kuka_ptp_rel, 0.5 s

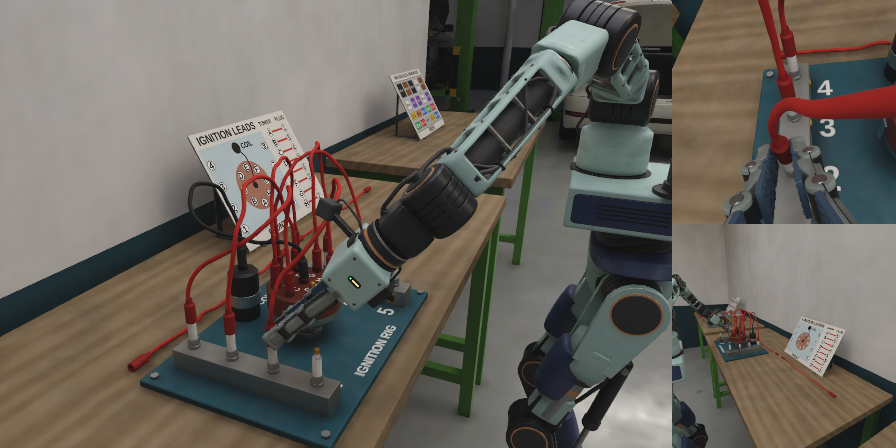R joints -80 66 -17 62 -40 37 92, 427 656 935, 69 17 -71, 23 -97 0, 15. Torso joints 416. Base. Camera 98 1188 1328, 39 -85 -36, -91 -42 0

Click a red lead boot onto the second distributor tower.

PTP_REL {A1 0.06, A2 0.03, A3 0.07, A4 -0.19, A5 0.05, A6 0.15, A7 -0.13}
GRIP(29.8)
